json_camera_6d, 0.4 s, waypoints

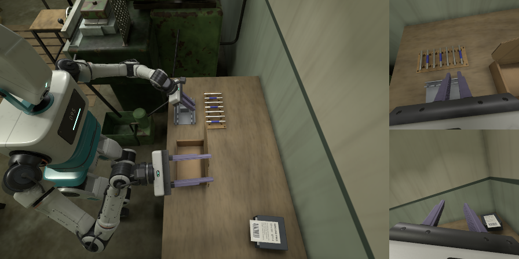R 42 118 611, 99 -7 12, 8 100 -6, 60. L -11 -122 1050, 56 40 72, 4 86 -51, 21. Base. Camera 965, 0 -51 -86
{"right": {"position": [0.042, 0.118, 0.611], "rotation": [0.120, -0.066, -0.991, 0.077, 0.995, -0.057], "gripper": 0.060}, "left": {"position": [-0.011, -0.122, 1.050], "rotation": [0.826, -0.312, -0.469, 0.038, 0.862, -0.506], "gripper": 0.021}, "base": [0.000, 0.000, 0.000]}

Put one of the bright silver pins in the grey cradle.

{"right": {"position": [0.042, 0.119, 0.611], "rotation": [0.121, -0.066, -0.990, 0.077, 0.995, -0.057], "gripper": 0.060}, "left": {"position": [0.091, -0.093, 1.096], "rotation": [0.758, -0.345, -0.553, 0.027, 0.864, -0.502], "gripper": 0.021}, "base": [0.000, 0.000, 0.000]}
